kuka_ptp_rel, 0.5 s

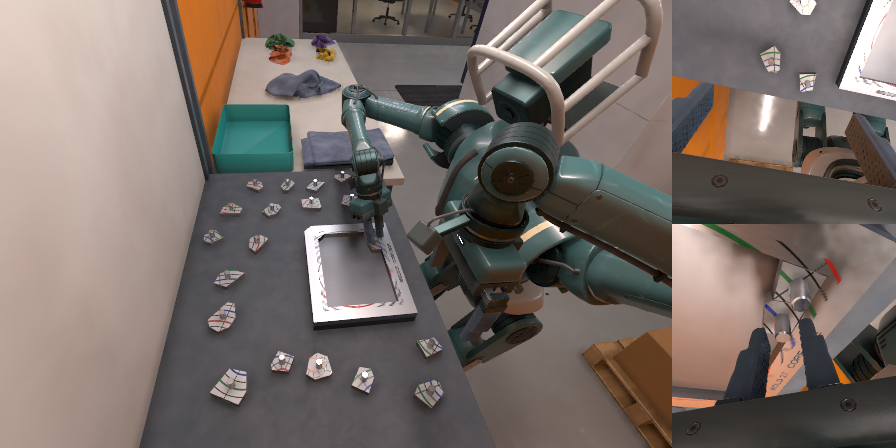R joints 90 44 -96 132 -82 69 -39, 274 -71 64, -19 29 -94, -82 -57 -1, 26. L joints 6 124 28 118 -43 99 -141, 285 304 324, 0 0 -100, 0 -100 0, 110. Torso joints 373. Base. Camera 502 551 693, -14 -72 -68, -99 13 6

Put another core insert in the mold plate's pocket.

R: PTP_REL {A1 6.25, A2 -2.00, A3 2.29, A4 -9.08, A5 7.33, A6 6.36, A7 -5.90}
L: PTP_REL {A1 -0.05, A2 0.27, A3 0.20, A4 -0.44, A5 0.25, A6 0.25, A7 -0.18}
SET_torso({t1 -2.5})
